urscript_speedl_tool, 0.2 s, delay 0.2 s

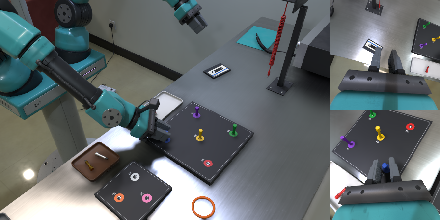R -15 644 620, 84 55 -3, -4 0 -100, 23. L 125 487 1014, 64 66 -40, -53 -1 -85, 23. Camera 1543, -1 66 75, 100 2 0

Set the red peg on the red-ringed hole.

speedl(in_tool([0.052, -0.059, -0.045, 0.37, 0.07, -0.79]), a=5) # right
rq_move(194) # right
speedl(in_tool([0.000, 0.000, 0.000, 0.00, 0.00, 0.00]), a=5) # left
rq_move(193) # left
